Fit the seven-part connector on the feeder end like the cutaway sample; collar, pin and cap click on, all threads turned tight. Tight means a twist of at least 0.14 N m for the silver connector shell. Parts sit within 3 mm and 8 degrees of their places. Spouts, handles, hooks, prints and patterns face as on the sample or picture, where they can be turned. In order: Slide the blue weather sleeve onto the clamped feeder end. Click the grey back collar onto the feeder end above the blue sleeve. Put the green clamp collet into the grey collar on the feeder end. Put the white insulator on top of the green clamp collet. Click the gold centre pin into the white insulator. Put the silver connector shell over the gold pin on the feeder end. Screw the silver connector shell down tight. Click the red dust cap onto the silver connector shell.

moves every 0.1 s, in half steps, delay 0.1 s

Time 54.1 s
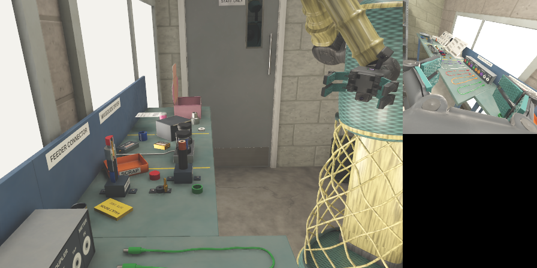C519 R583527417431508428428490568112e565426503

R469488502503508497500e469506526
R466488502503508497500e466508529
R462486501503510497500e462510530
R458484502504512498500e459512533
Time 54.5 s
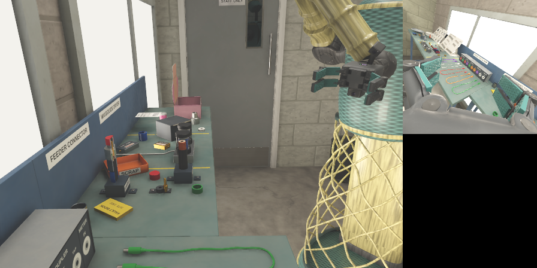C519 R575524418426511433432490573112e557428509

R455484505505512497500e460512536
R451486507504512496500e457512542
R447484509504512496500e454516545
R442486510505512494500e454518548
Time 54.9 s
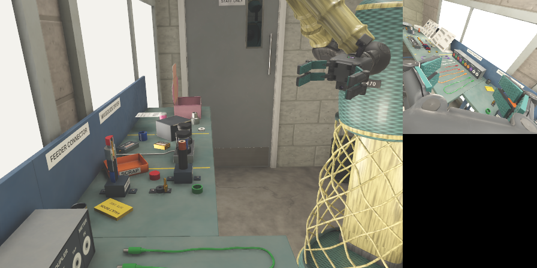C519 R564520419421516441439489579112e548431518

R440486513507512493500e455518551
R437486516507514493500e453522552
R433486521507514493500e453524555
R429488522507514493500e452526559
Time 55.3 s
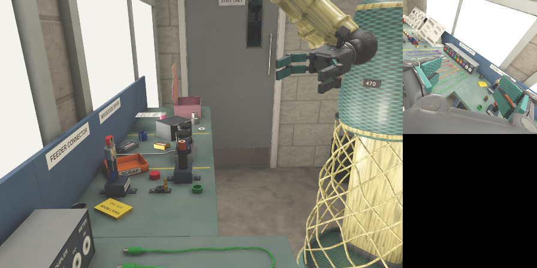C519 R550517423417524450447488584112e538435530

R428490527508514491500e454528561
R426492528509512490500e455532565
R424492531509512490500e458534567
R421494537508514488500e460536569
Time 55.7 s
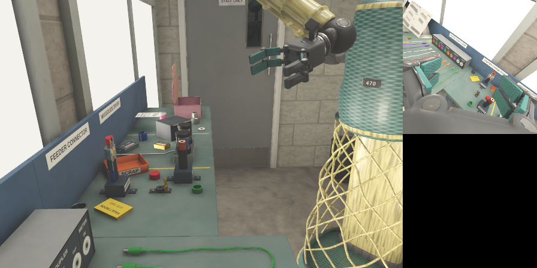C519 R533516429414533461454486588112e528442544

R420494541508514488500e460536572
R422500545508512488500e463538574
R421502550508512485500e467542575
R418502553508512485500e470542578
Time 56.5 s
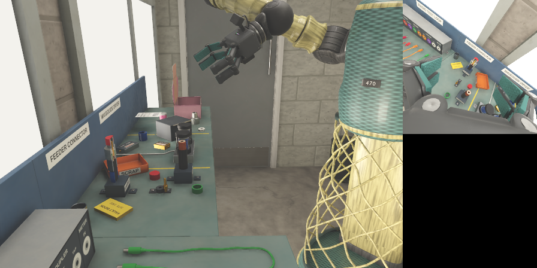C519 R497517453419555481467484593112e515460578

R425512572506508484500e489546579
R428514575506508484500e492548578
R432516576505508483500e496546580
R432516579503508484500e500544578
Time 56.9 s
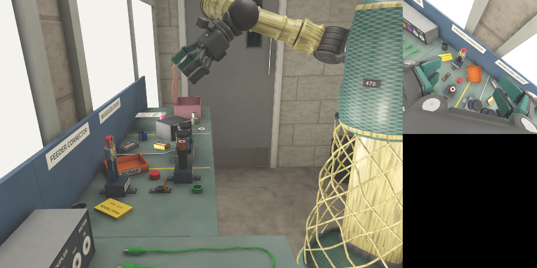C519 R481520470426566488470484594112e513471595

R435516581503506484500e504544579
R441518584503506484500e507544576
R444520584501506484500e510546576
R447520584501504484500e514540574
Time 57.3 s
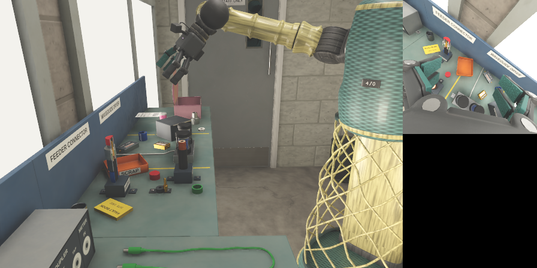C519 R467524488434575492472486595112e515481613

R451520585501504487500e517538568
R455522586501504487500e518540564
R459522584501504487500e521538564
R462518584499504489500e522536560
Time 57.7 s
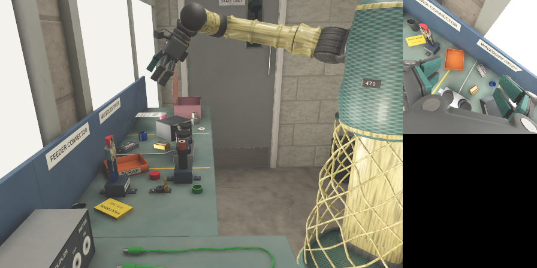C519 R457529507442581494474489596112e519489627

R466520583499504489500
R469518580498504490500
R474518576498504490500
R477516574497502492500e527530551
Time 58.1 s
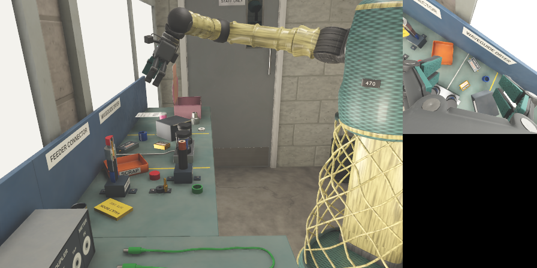C519 R450534526449586494476492597112e524495640

R480516571497502492500e524532543
R482516568498502493500
R485514562498502493500
R488512556497502495500
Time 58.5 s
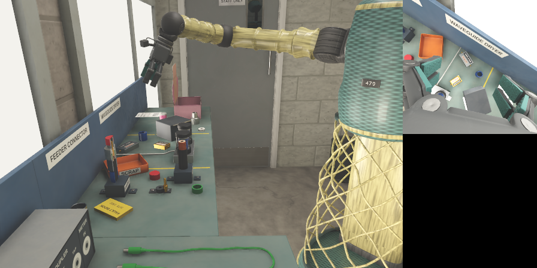C519 R445537541454589492476496597112e530501649

R490512553498502496500
R491510549498502496500
R494508543498502496500
R496508537498502496500
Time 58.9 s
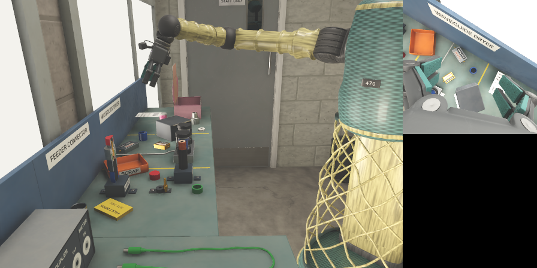C519 R443540552457590491477499597112e535504655

R496506531
R497504524
R498502517499500499500
R501500511
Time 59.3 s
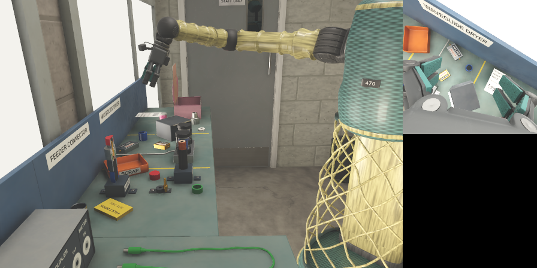C519 R442542558458590490478500598112e537506659

R502500507
hold
hold
hold
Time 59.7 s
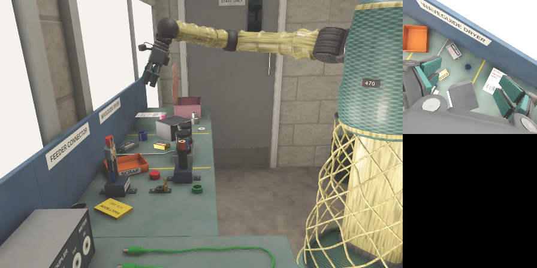C519 R442542559459590490478500598112e538506659

hold
hold
R505496497
hold
hold
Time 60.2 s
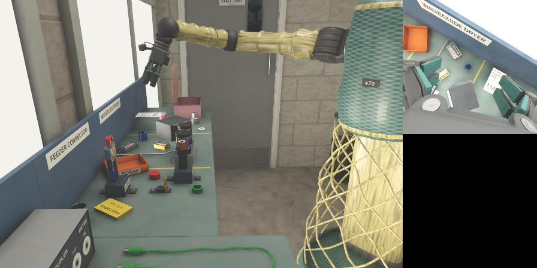C519 R443541559458590490478500598112e538506659

hold
R500508500501500499460
R500520500501500499460
R501540501500500500460
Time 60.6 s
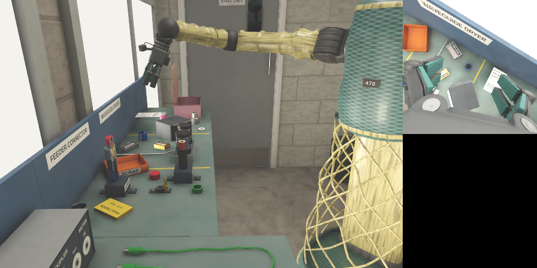C519 R443543559459591491478500598086e538506659

R503558505500500500473
R500576506
R495586503
R490588499
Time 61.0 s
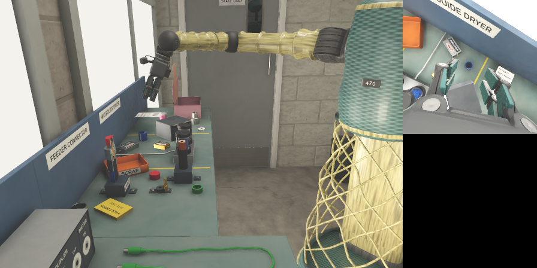C519 R442559560459591491478500598060e538508660

R486580495
R486564495
R487548494
R491530495500502500500
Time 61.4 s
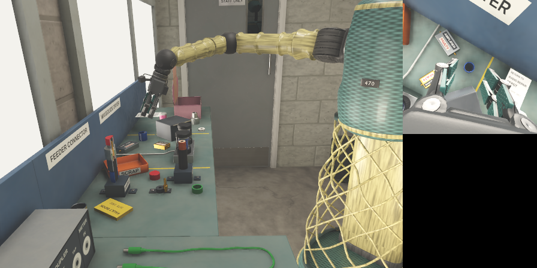C519 R438575559459591491478500598060e536509657

R496516496
R500506497
hold
hold
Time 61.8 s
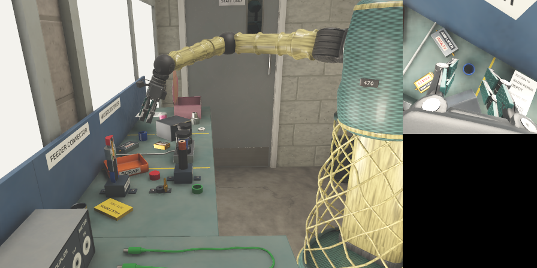C519 R437577559459591491479500598060e535509656

hold
hold
hold
hold
R501500499
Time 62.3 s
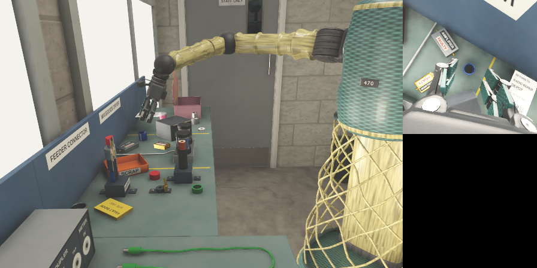C519 R437577559459591491479500598060e535509656

hold
R500504500
R499504501
hold
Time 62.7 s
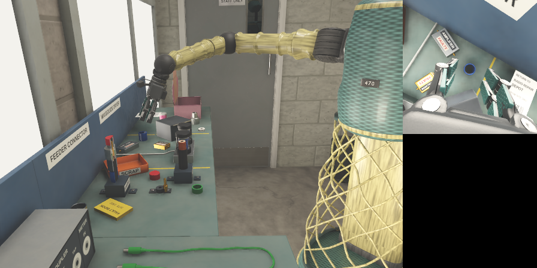C519 R437577559459591491479500598060e535509656

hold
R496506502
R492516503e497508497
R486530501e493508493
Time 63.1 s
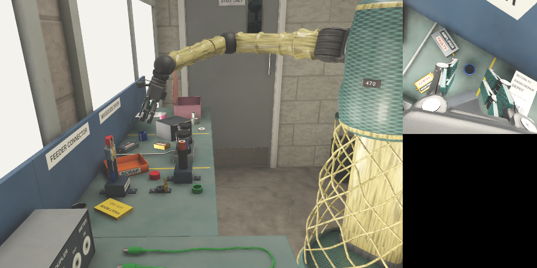C519 R436579559459591491479500598060e535509656

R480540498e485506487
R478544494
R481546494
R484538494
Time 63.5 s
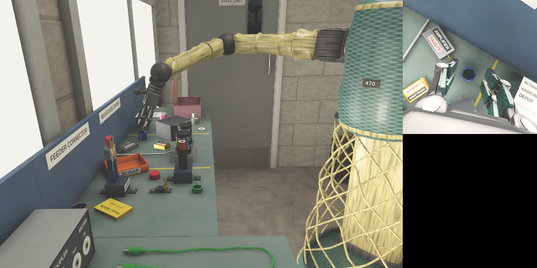C519 R432588559460591491479500598060e531510652

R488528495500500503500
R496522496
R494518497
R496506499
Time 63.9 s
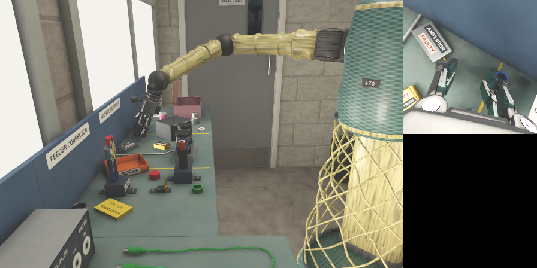C519 R429594558459591492479499598060e530511650

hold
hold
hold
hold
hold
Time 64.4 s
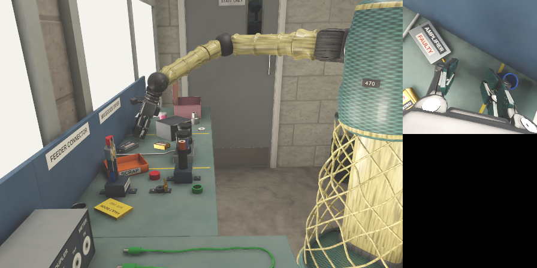C519 R428595558459591491479500598060e530511649

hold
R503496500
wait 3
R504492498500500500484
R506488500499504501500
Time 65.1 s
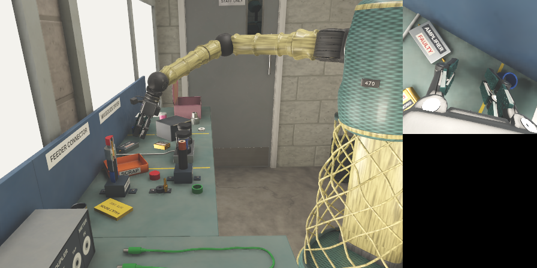C519 R429594558459591491479500598060e530510650

R506486500499514504500
R506486500500522506500
R503484500500528508500
R504486501500534508500
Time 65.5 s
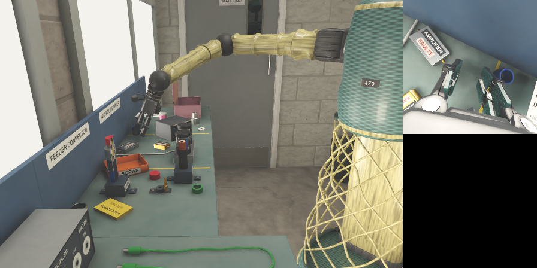C519 R429591559455589496490500600044e530510650

R503486503500536508500
R501486501502534510500
R499486501502534510500
R499488501502534510500
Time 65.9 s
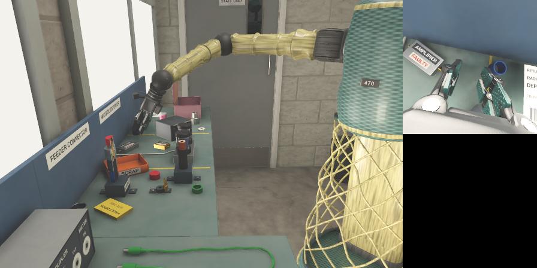C519 R430588560450586508517500599044e528509647

R497488503505536510500
R497490506505536510500
R496490504503534508500
R495492506505534507500
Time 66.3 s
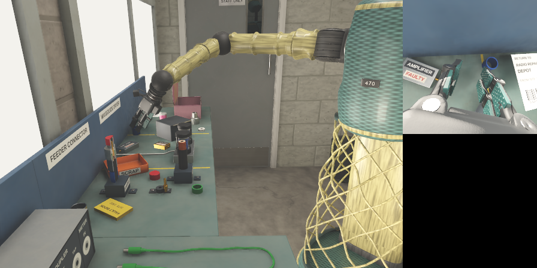C519 R429586560448582524542500591044e524508641

R493492507506536508500e478504464
R492494506506536508500
R493494505507536507500
R495490503507534507500
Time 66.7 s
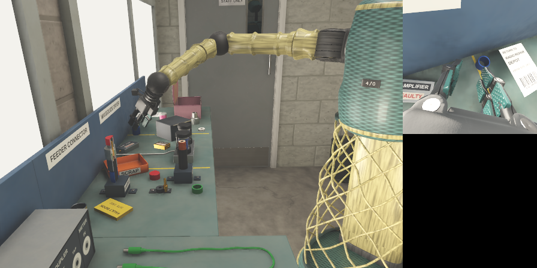C519 R427585562452578540565500576044e519508633

R496492504507534507500
R495492506507534507500
R493494505509534505500
R492496506509536505500
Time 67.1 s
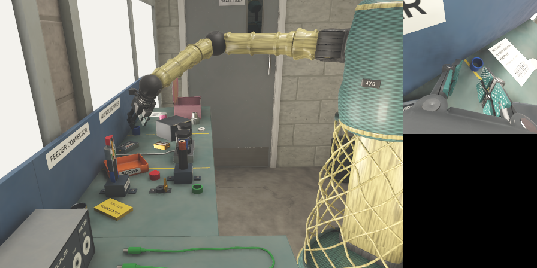C519 R426583563462574556583500556044e515508623

R492498509509534505500
R493500507510532504500
R496500507509526502500
R496502507506520503500
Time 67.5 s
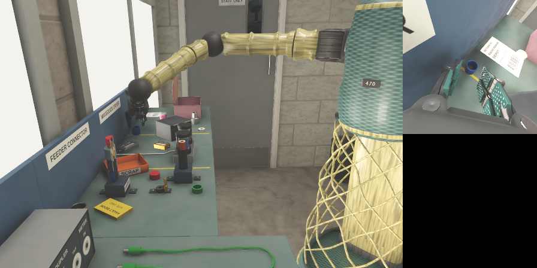C519 R424584565476569568594500534044e511509613

R497502506503514503500
R499502504501508501500
hold
hold
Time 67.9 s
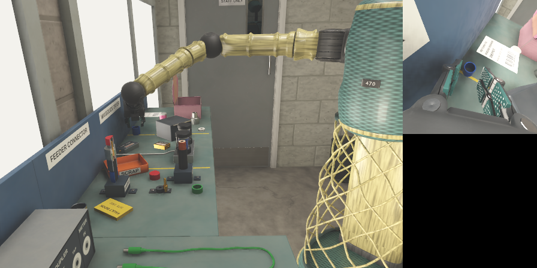C519 R423585567482567572597500525044e510510611

hold
hold
hold
R500506506
R499514516
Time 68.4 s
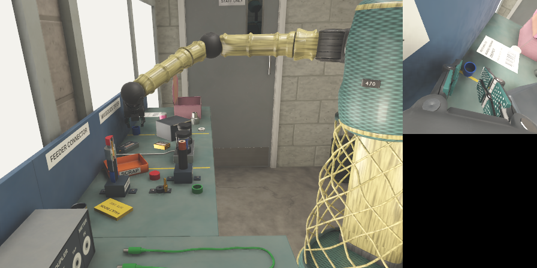C519 R423585567481567572597500525044e510510611

R496526529
R494534537
R494534537
R495526530
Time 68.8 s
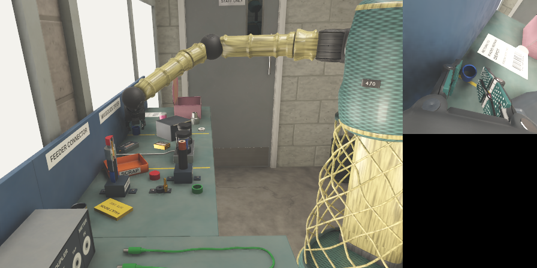C519 R421593575481567572597500525044e511512614

R495516520
R498510511
R500504506
hold
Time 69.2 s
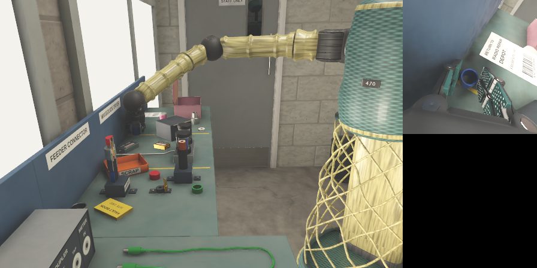C519 R421595578481567572597500525044e511513615

hold
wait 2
R501498499500500500486
hold
hold
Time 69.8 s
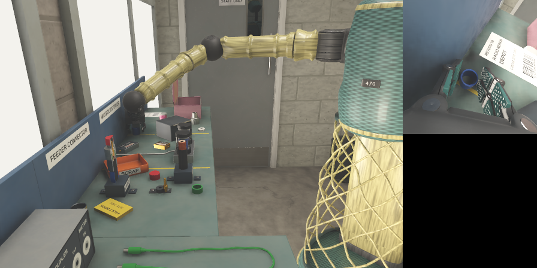C519 R421595578481567572597500525035e511513615

hold
hold
R501498499501500501492
R503494494
R506488487
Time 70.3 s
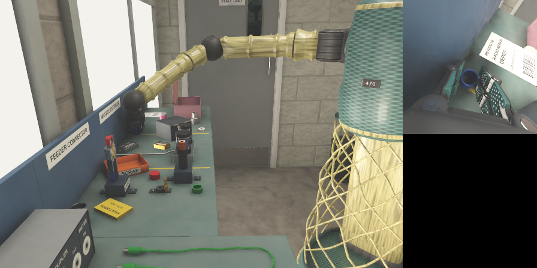C519 R421595578481567572597500525035e511513614

R510476474500494500500
R517462457500486500500
R528452442500478500500e503484511
R539446430500472500500e505486515
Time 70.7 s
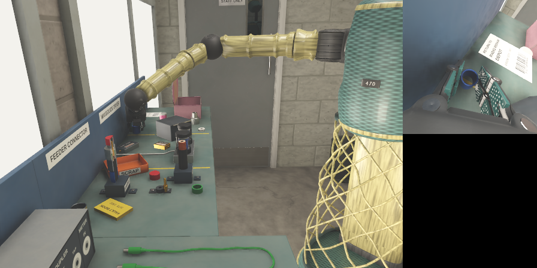C519 R423589570476567570595500533035e512510616

R543448425501468499500
R546452428501464499500
R544460432500464500500
R546464434499464499500
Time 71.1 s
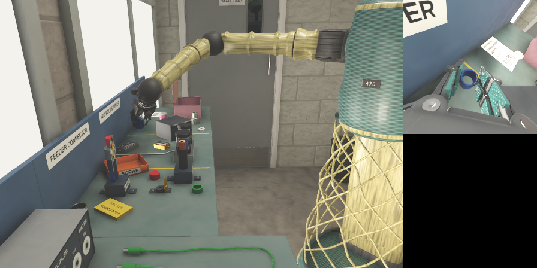C519 R433578554458566562583500556035e513506619

R546466437499464499500
R546468439500464500500
R545470441500464500500
R545474444501464499500
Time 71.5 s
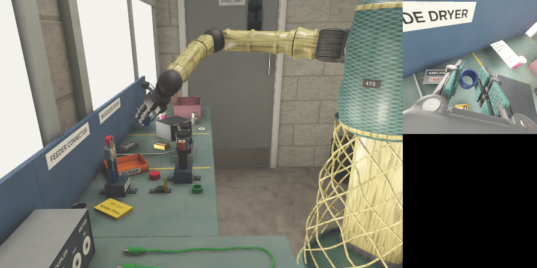C519 R442571540443566548564500576035e515503622

R546476442500464497500
R546476442499464499500
R545476444500464500500e505502512
R546478442500464500500e503500508
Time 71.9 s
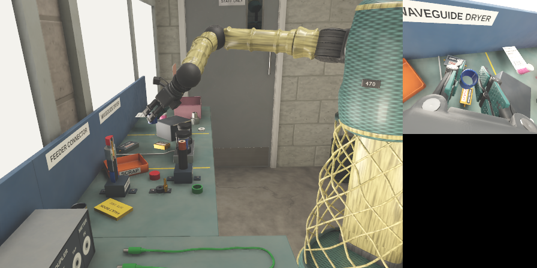C519 R452566528432567531541500591035e516501625

R548480444499464499500
R548480444499464499500
R549480442500462500500
R551482441500462500500
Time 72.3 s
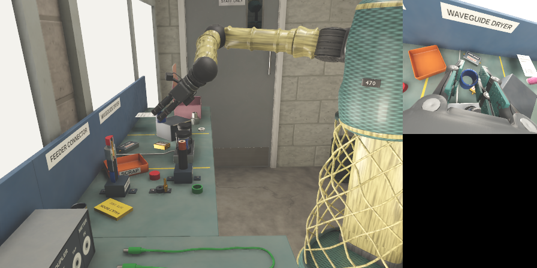C519 R463561515427567511515500599035e516500626

R552484439499464499500
R553482438499464499500
R556484435500464500500
R559486432500462500500e495500488
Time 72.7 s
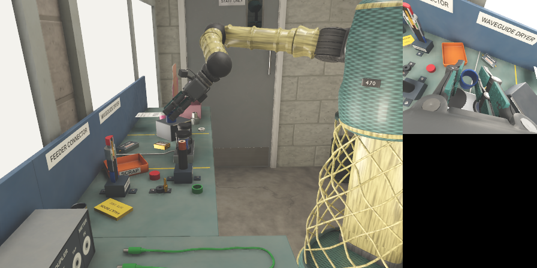C519 R474557502426567491487500599035e516498624

R560488430500464500500
R564490426499464499500
R560494424499468499500
R553500432500472500500
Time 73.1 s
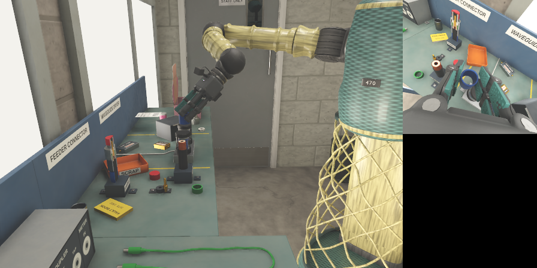C519 R487555486431567471461500592035e514496619

R541508443500480500500
R530514454499488499500
R517514467499494499500
R507512480
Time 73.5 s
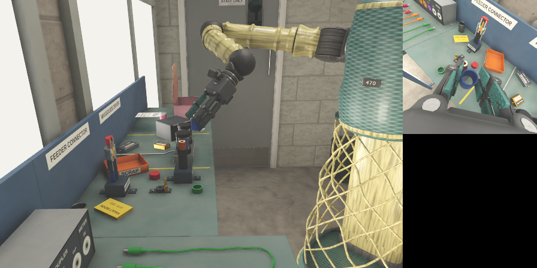C519 R495557474436567463450500586035e511495611

R504508490
hold
hold
R500500500
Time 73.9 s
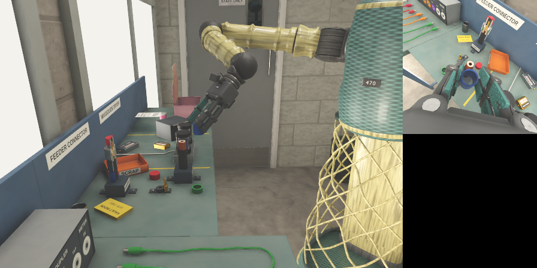C519 R496559472436567462449500586035e511496609

hold
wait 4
R493500493
R484500488
R472500483
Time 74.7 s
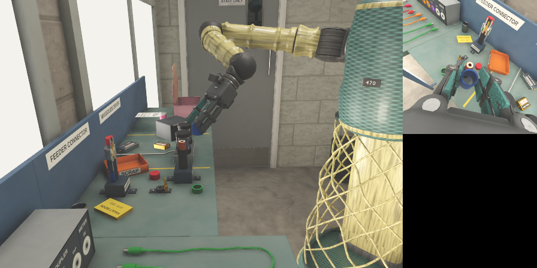C519 R494559471436567462449500586035e510495608

R465502479
R462504477
R462506477e495508482
R469514480
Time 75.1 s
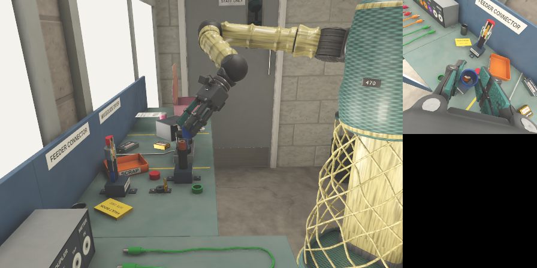C519 R485560466436567462449500586035e509496604

R478526486
R488534492
R499538499
R501532501
